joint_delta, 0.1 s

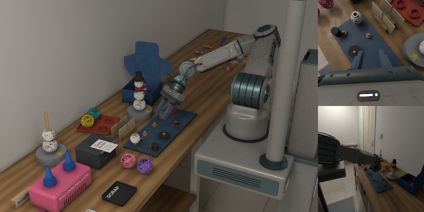R joints 89 78 70 123 116 -36 -43, 465 -124 85, 32 50 -80, 84 -54 0, 42. Torso joints 588. Base. Camera -260 1284 952, 41 -79 -46, -89 -46 -1

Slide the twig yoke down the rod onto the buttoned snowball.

R568536509480532427377500 B500500500
